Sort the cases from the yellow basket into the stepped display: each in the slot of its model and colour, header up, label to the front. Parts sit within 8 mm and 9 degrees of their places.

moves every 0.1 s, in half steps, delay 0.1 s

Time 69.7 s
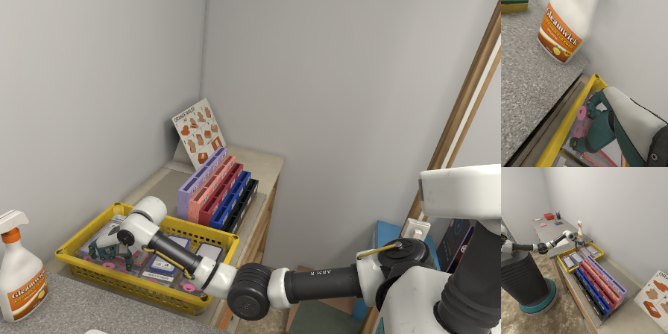C528 R430680424503599511401501517059t516505624i521542564m504615624r490538559l479538554e522650385

R500518497
hold
hold
hold
Rt499511500m500491502
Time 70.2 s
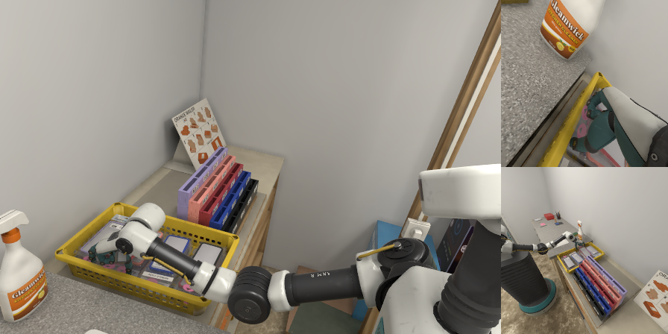C528 R430683424503599513401501517059t516505624i521542564m504615624r490538559l479538554e522652384

hold
Rm500491502
Rt500504500m500491501
R503496497t500506500m500491501
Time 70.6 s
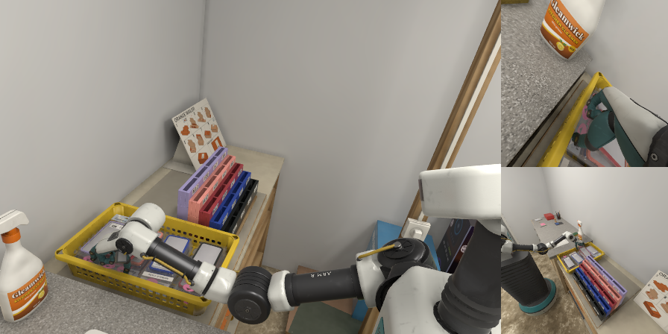C528 R430683424503599513401501517046t515513624i521542564m504607626r490538559l479538554e522652384

Rt500508500
Rt501510500
Rt501511500
Rt500511499
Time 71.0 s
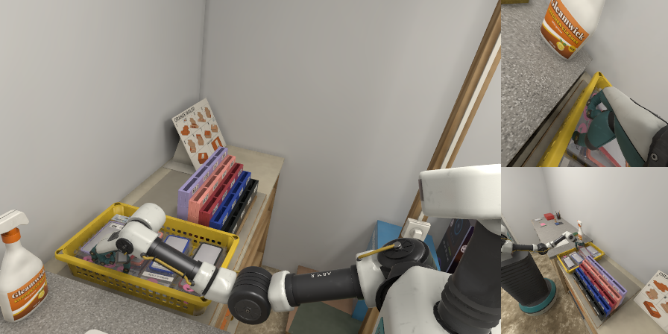C528 R430683424503599513401501517042t515516625i521542564m503604626r490538559l479538554e523652384

hold
hold
R501490499
R501484499496500501500
R501472501491500502500
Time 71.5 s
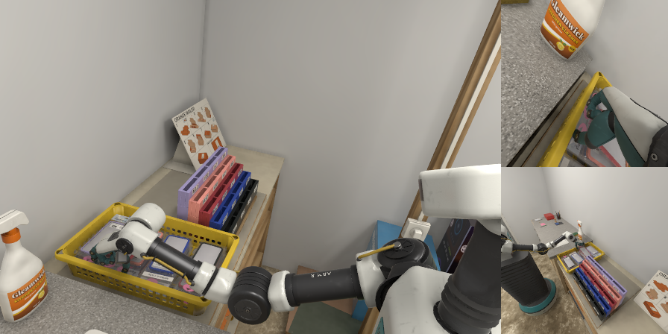C528 R430683424503599513401501517040t516519624i521542564m503606626r490538559l479538554e523652384

R503464506486500505500
R502456509480498507500
R505454514477498510500
R508452517472498511500
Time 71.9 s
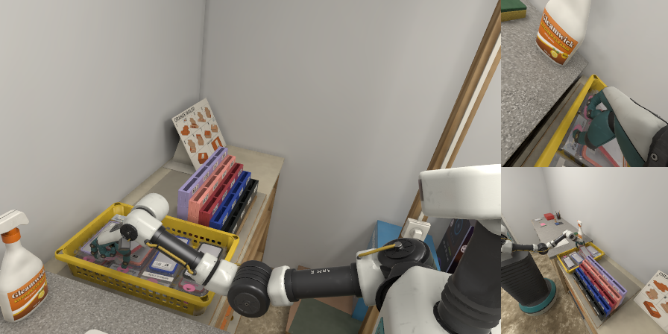C528 R430677425500600503401500517040t516519624i521542564m503606626r490538559l479538554e522650388

R509450522469498514500
R510448526467498514500
R511444530465500515500
R514442536464500514500
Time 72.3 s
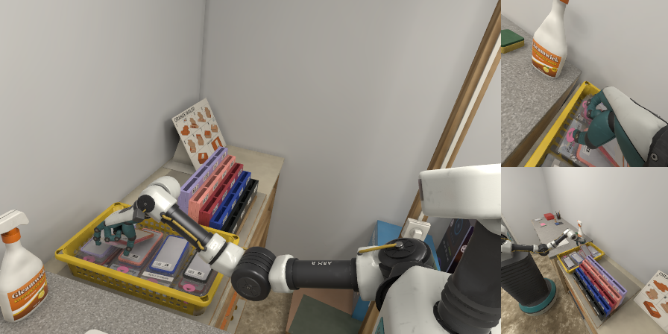C528 R430668429492598483401494516040t516519624i521542564m503606626r490538559l479538554e524647397

R514442536464500514500
R514442536465500512500
R512446535467500511500
R512448532473500508500
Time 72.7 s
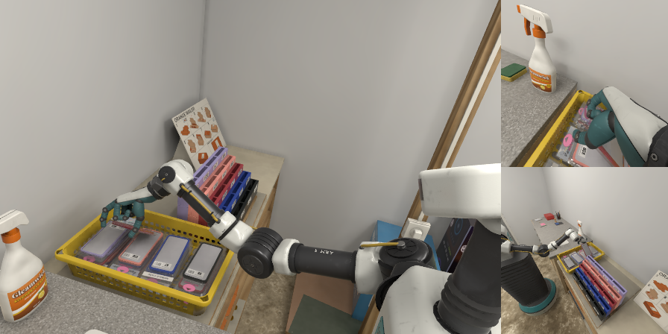C528 R432657436483590459402489518040t516519624i521542564m503606626r490538559l479538554e527641409

R511456528477500507500
R509462522481500506500
R509464522483500505500
R510458520484500503500
